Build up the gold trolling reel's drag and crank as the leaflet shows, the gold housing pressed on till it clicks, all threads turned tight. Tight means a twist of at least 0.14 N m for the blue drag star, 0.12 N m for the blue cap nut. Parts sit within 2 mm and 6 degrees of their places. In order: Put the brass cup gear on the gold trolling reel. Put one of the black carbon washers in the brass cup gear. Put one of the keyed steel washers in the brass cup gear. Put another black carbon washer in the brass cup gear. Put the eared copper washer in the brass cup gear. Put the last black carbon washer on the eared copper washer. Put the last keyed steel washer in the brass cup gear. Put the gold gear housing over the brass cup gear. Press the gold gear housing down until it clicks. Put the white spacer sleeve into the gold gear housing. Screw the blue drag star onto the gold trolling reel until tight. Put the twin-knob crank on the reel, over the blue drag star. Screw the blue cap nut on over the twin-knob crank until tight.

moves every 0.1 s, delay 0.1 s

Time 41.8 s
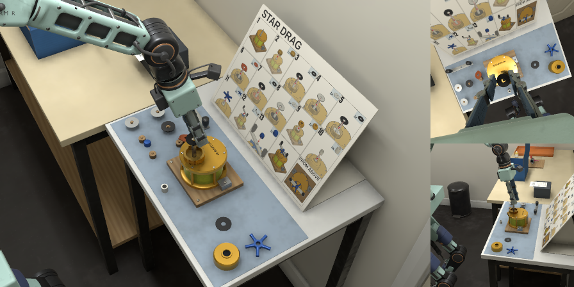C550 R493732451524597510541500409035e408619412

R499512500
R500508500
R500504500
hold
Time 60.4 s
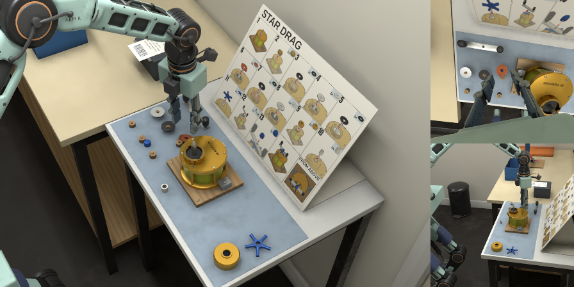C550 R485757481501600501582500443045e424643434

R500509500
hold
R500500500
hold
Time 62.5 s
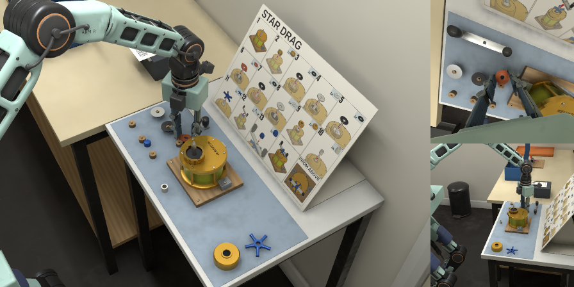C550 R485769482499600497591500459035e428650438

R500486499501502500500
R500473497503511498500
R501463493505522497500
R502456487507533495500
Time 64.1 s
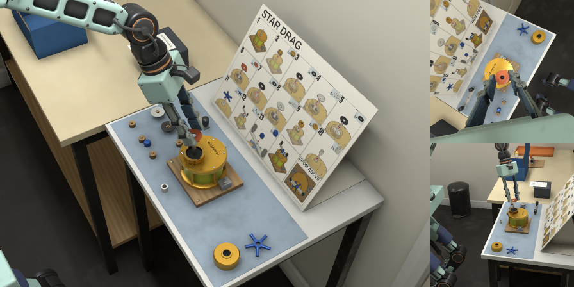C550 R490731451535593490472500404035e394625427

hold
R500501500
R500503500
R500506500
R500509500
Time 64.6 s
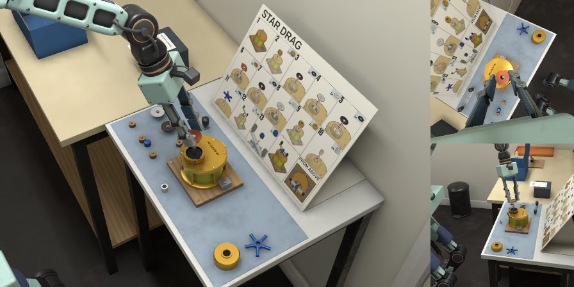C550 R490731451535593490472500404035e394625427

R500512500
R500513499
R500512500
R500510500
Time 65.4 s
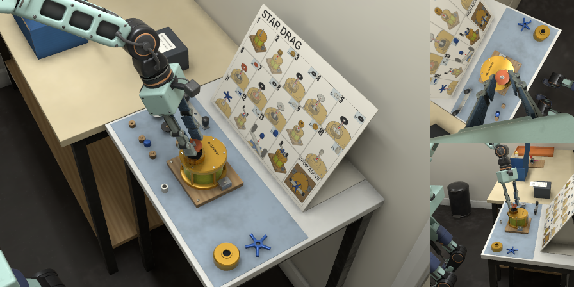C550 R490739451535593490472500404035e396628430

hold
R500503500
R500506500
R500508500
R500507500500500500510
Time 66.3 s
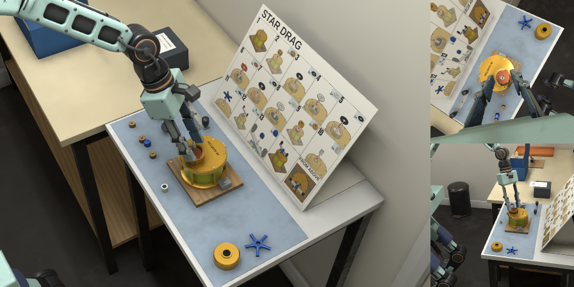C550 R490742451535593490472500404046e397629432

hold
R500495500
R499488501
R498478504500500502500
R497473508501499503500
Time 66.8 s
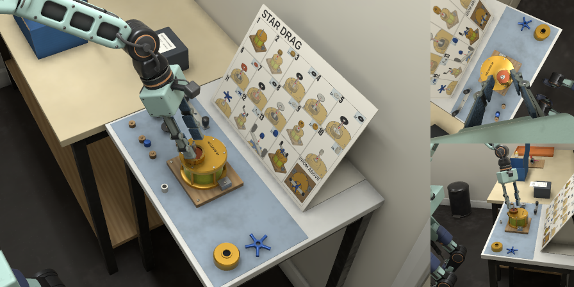C550 R490739451534593490472500404045e396628430

R494479516502498504500
R489491526502498506500
R486509535501498508500
R484523540502498510500
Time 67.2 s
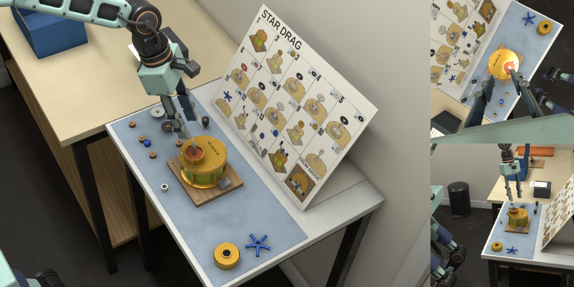C550 R486732460527596493474500403045e396626428

R483531541503497511500
R482534540503497511500
R483536539503497510500
R485536537503497509500e516527521
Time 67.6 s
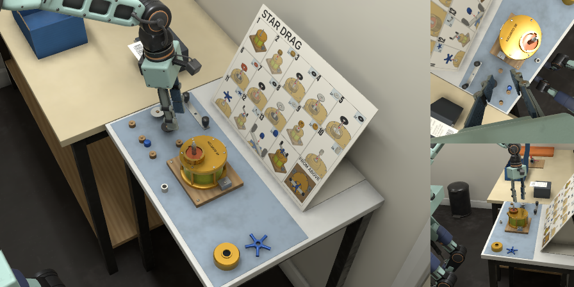C550 R479745477512599496478499403045e403635436

R488534530503497508500e514526518
R490530524502498506500
R494521514501499503500
R497513506501500502500
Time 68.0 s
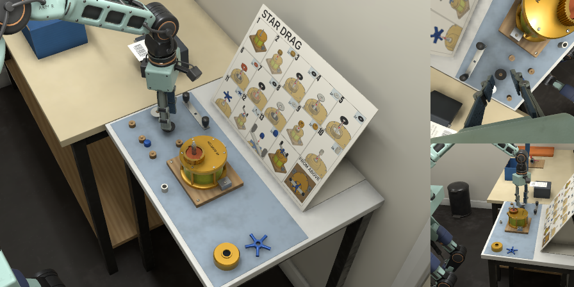C550 R474759489502600499481499402045e409646445

R499506502
R500503500501500500500
hold
hold
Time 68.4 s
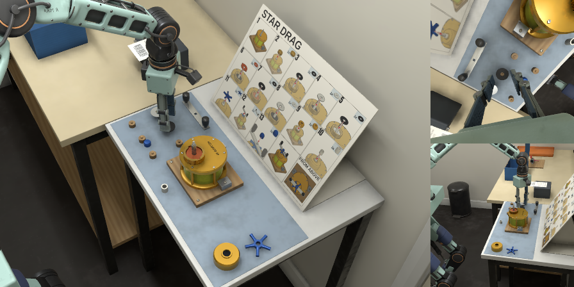C550 R473762490501600500481500402045e411648446

R500502500
R500505500
R500509500
R500512500
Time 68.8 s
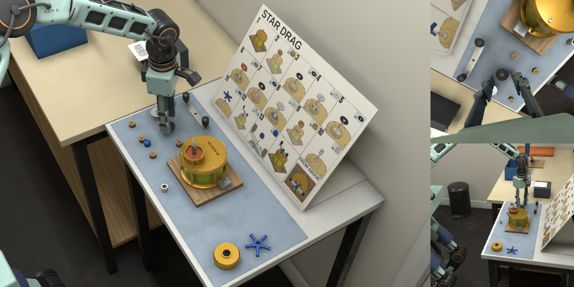C550 R473763490501600500481500402045e411649446

R500510500
R500507500
hold
hold
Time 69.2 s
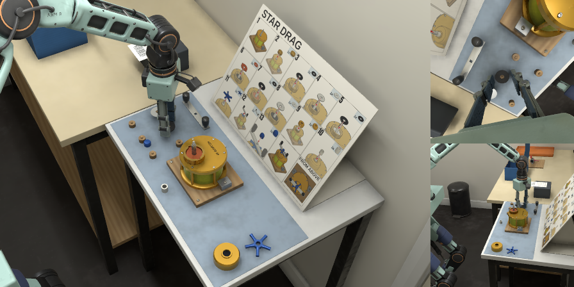C550 R473767490501600500481500402045e411651447

R501500500500500500486
hold
R500500500
hold
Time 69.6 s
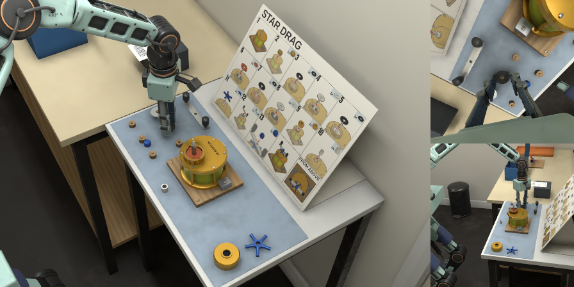C550 R473767490501600500481500402036e412651447

hold
hold
R500494500
R500486500
R502473496
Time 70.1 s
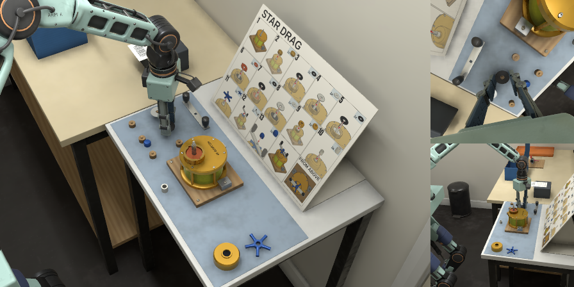C550 R473767490501600500481500402035e411650447

R504463491
R508456481
R513456471
R518458461
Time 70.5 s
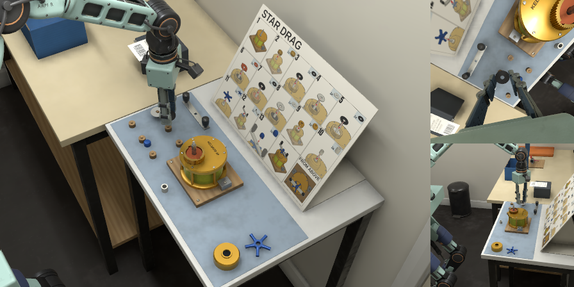C550 R475752486501600500481500402035e410642441

R520464456
R522471453
R522475452e505485479
R520481456
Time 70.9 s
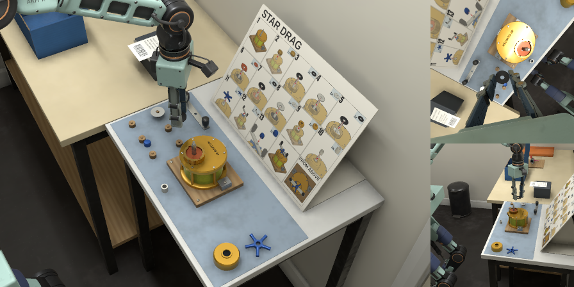C550 R483736468501600500481501402035e411632429

R517488463
R512497473
R507503485
R503504495
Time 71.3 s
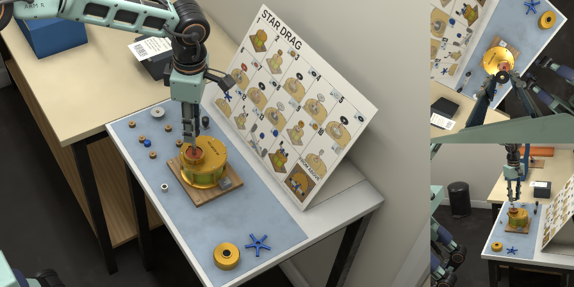C550 R491730452500600500481500402035e414628423

hold
hold
hold
R500504501
R500509501
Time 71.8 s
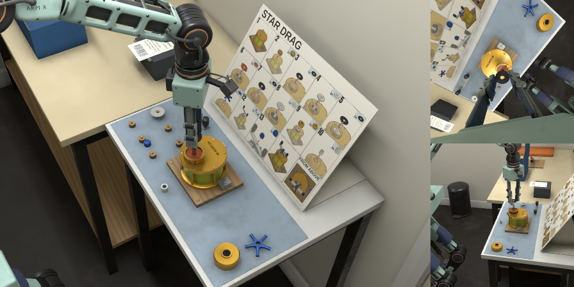C550 R491731450500600500481500402035e414628423

R500513500
R500514500
R499513500
R500510500
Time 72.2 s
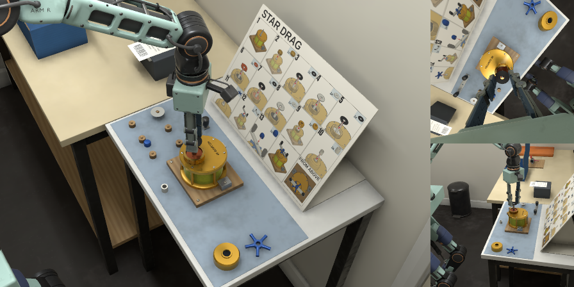C550 R491736450500600500481500402035e416629424

R500505500
hold
hold
hold
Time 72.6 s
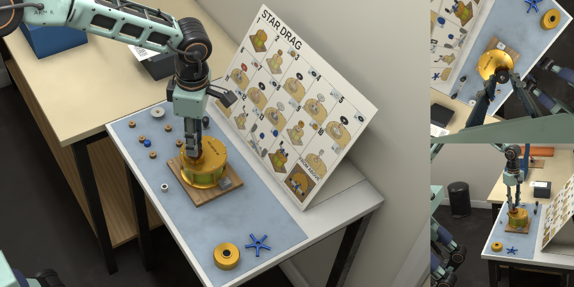C550 R491739450500600500481500402035e416630425

R500504500
R500508500
R500510500
R500509500500500500510
R500506500
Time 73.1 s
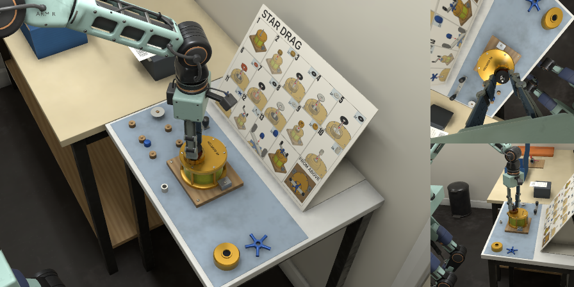C550 R491742450500600500481500402035e417631426

hold
hold
hold
hold
R500494500
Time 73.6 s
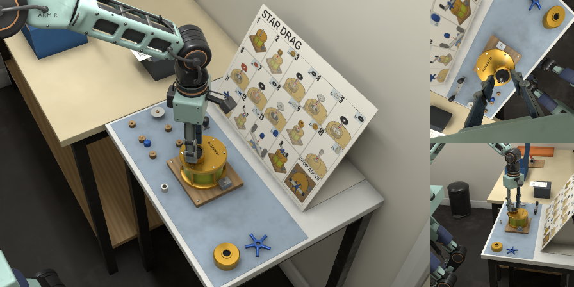C550 R491743450500600500481500402045e417631426

R500487501
R499477503
R496470507
R491473517
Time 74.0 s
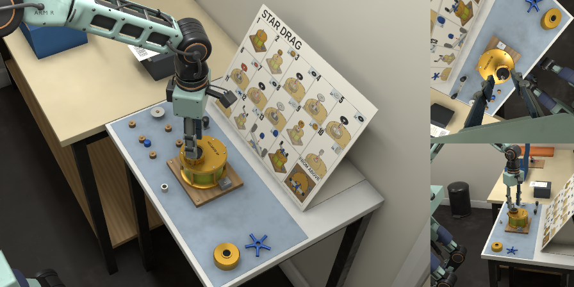C550 R491738451500600500481500402045e416630424

R487484527
R483501537e490506515
R479516542e491512522
R478525545
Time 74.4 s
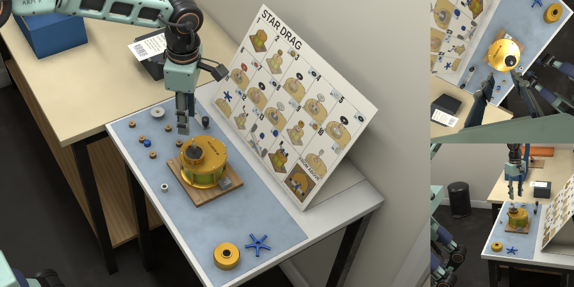C550 R486731462501600500481500402045e411629426

R478528544
R479530544
R479531544
R479530542
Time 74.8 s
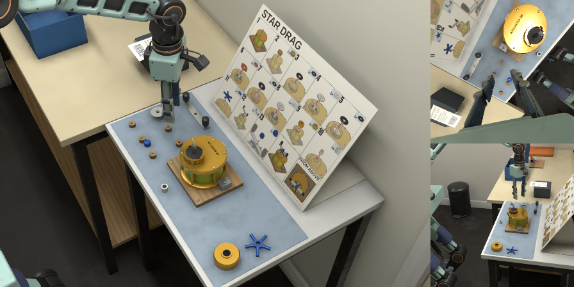C550 R477742481500600499481499402045e409637437

R480530540
R483529535
R487526528
R491519518
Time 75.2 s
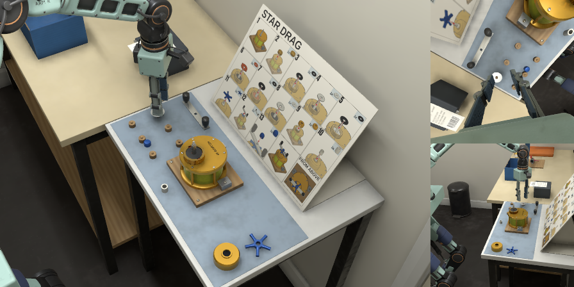C550 R468756498501600499481499402045e408648447

R495513509
R499506503
hold
hold
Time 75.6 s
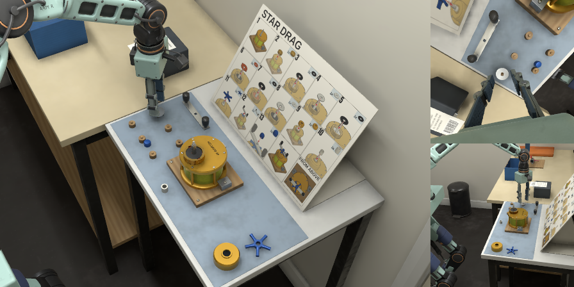C550 R466762503501600499481500402045e407653450

hold
R500502500
R500505500
R500510499
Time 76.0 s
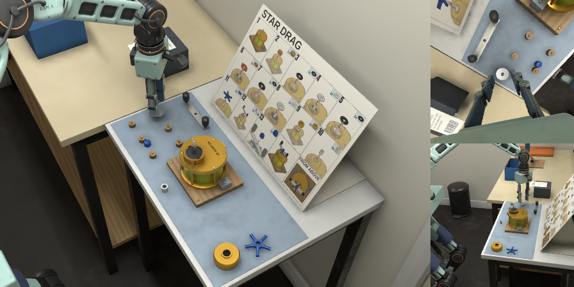C550 R466762504501600500481500402045e407653450

R500512499
R500511500
R500507501
hold
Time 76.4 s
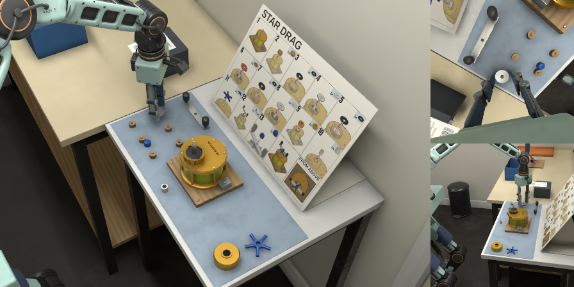C550 R466767503501600500481500402045e408655451

hold
R500500500500500500486
hold
hold
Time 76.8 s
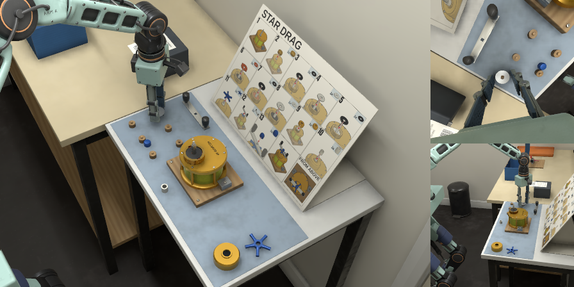C550 R466767503501600500481500402044e408655451

hold
hold
hold
R500494499e496498500
R501487498500499500500
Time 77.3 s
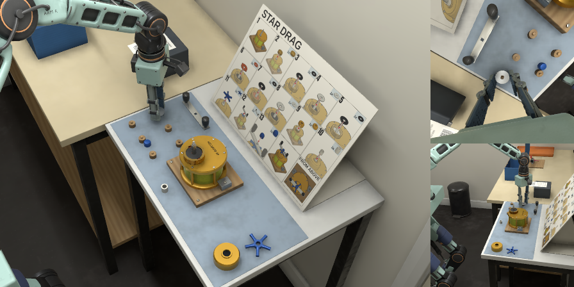C550 R466767503501600500481500402035e408655451

R504478492500495500500
R509471482500489500500
R515468470500482500500
R519467461500476500500
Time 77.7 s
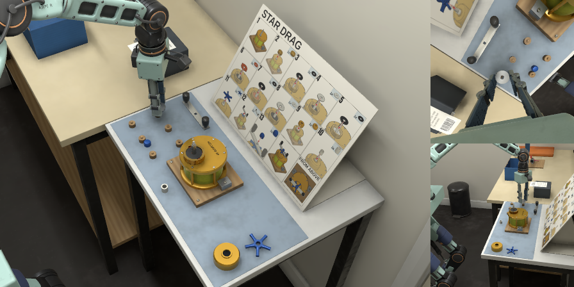C550 R468759500501600500489500401035e408649448

R521468457499471501500
R521470456499469501500
R523471454499467500500
R522471453500467500500
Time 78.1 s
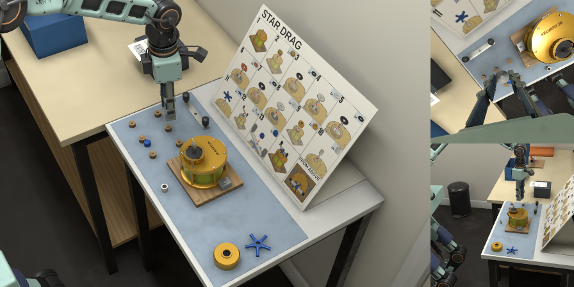C550 R476745482500600500530500405035e412636434

R523472454499468500500
R523475455499471500500
R520481458499476500500e506489478
R517488464500483500500
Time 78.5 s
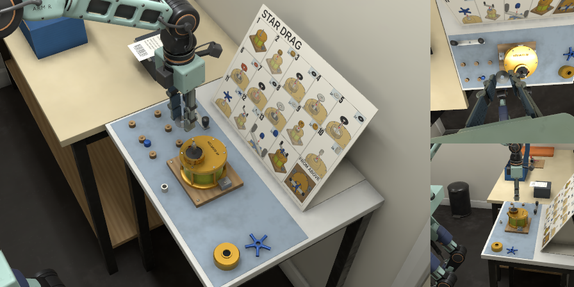C550 R486733462500600500570500429035e417627420

R511498477499490500500
R507504487499495500500
R502505496499498500500
hold
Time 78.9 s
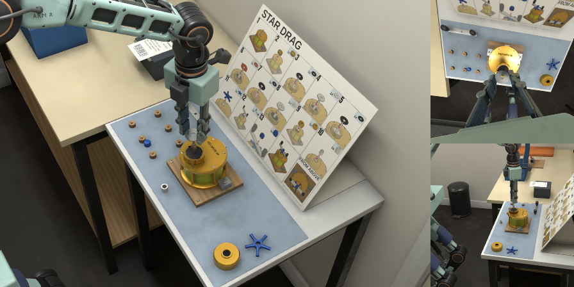C550 R491731451500600500581500442035e419625415

R500500500
hold
hold
R500503500
R500508500
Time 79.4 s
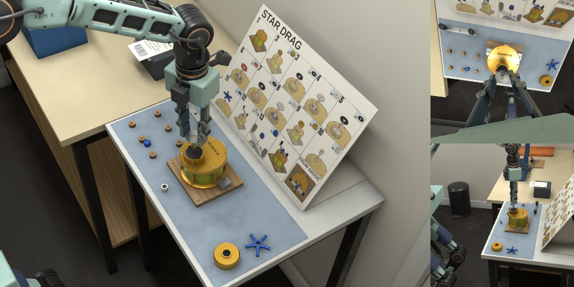C550 R491732450500600500582500442035e419625415

R500513500
R500515500
R500513500
R500509500
